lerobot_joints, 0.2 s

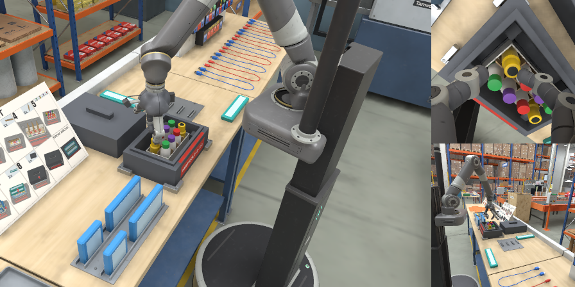R joints -31 27 15 119 -25 41 78, 395 319 162, 2 -1 -100, 84 -54 2, 37, tips 0 -31 176, 30 123 158, 0 29 178, -30 124 157. Torso joints 904. Base. Camera -308 1117 965, 39 -69 -61, -81 -57 12
{"j1.pos": -30.9, "j2.pos": 26.8, "j3.pos": 15.4, "j4.pos": 119.5, "j5.pos": -24.5, "j6.pos": 40.8, "j7.pos": 78.1, "grip.pos": 24, "thumb_x.pos": 0.0, "thumb_y.pos": -31.2, "thumb_z.pos": 175.7, "index_x.pos": 30.3, "index_y.pos": 123.1, "index_z.pos": 158.5, "middle_x.pos": 0.0, "middle_y.pos": 29.2, "middle_z.pos": 177.9, "ring_x.pos": -30.3, "ring_y.pos": 124.3, "ring_z.pos": 157.4, "t1.pos": 904.1, "forward.pos": 0.0, "left.pos": 0.0, "turn_left.pos": 0.0}

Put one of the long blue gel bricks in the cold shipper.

{"j1.pos": -30.9, "j2.pos": 26.8, "j3.pos": 15.4, "j4.pos": 119.5, "j5.pos": -24.5, "j6.pos": 40.8, "j7.pos": 78.1, "grip.pos": 61, "thumb_x.pos": 0.0, "thumb_y.pos": -71.1, "thumb_z.pos": 180.5, "index_x.pos": 30.3, "index_y.pos": 103.4, "index_z.pos": 171.7, "middle_x.pos": 0.0, "middle_y.pos": 64.3, "middle_z.pos": 181.6, "ring_x.pos": -30.3, "ring_y.pos": 106.1, "ring_z.pos": 170.1, "t1.pos": 904.1, "forward.pos": 0.0, "left.pos": 0.0, "turn_left.pos": 0.0}
